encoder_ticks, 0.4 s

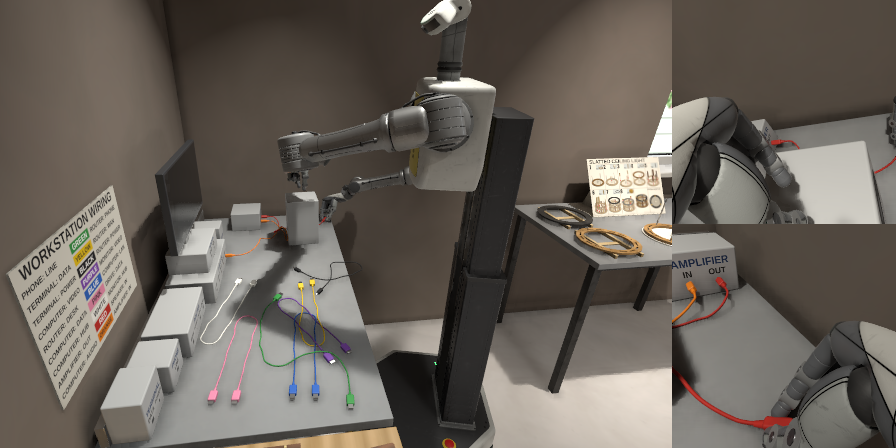R joints -13 39 -2 88 50 -28 31, 477 -537 21, 27 45 -85, 85 -52 0, 1, tips 16 37 134, 18 60 135, 7 49 67, -11 46 60. L joints 78 2 -88 82 45 -50 68, 539 -317 258, -10 -10 -99, -69 73 0, 13, tips 15 -30 134, 16 -71 135, 7 -47 80, -11 -43 72. Torso joints 878. Base. Camera 225 1138 776, 11 -90 -42, -99 -12 1
1898,2490,2027,3052,2617,1727,2404,1,16,37,134,18,60,135,7,49,67,-11,46,60,2932,2071,1048,2979,2554,1484,2816,13,15,-30,134,16,-71,135,7,-47,80,-11,-43,72,878,0,0,2048

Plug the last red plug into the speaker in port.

1944,2499,1973,3062,2452,1633,2390,0,16,49,130,20,48,131,7,49,67,-11,46,60,2932,2070,1048,2979,2555,1484,2816,13,15,-30,134,16,-71,135,7,-47,79,-11,-43,71,878,0,0,2048
